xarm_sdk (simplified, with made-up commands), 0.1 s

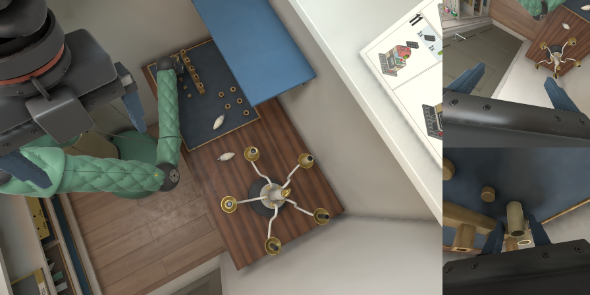R 470 340 53, 11 48 -87, -97 23 0, 44. L 464 -315 933, -6 -28 -96, 83 51 -20, 110. Base. Camera 601 -400 1215, 5 24 -97, 99 -11 2
right.set_servo_cartesian([470.5, 340.5, 53.2, -180.0, 29.8, -103.1])
right.set_gripper_position(338)
left.set_servo_cartesian([463.9, -314.6, 932.8, -168.1, 11.9, 124.2])
left.set_gripper_position(850)
base.move(0.0, 0.0, 0.0)

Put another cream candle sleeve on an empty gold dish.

right.set_servo_cartesian([470.6, 343.0, 47.6, -180.0, 29.9, -103.0])
left.set_servo_cartesian([463.7, -314.7, 932.9, -168.1, 11.9, 124.2])
base.move(0.0, -0.2, 0.0)
